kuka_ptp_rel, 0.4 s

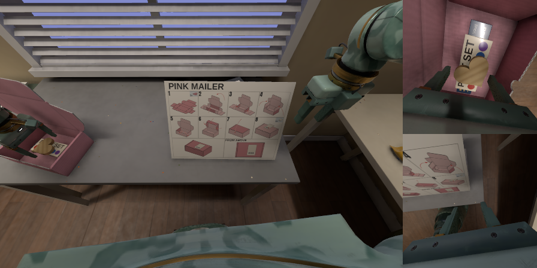R joints 111 75 -96 127 134 -114 89, 383 -331 251, 1 -1 -100, 0 -100 1, 49. L joints 56 52 -34 47 92 -104 -94, 509 584 55, 0 0 -100, -94 34 0, 87. Torso joints 300. Base. Head -6 56. Camera 152 -8 563, 55 -6 -83, -11 -99 0

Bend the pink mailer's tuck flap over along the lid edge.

L: PTP_REL {A1 -2.94, A2 7.60, A3 0.51, A4 19.50, A5 11.16, A6 -11.11, A7 32.08}
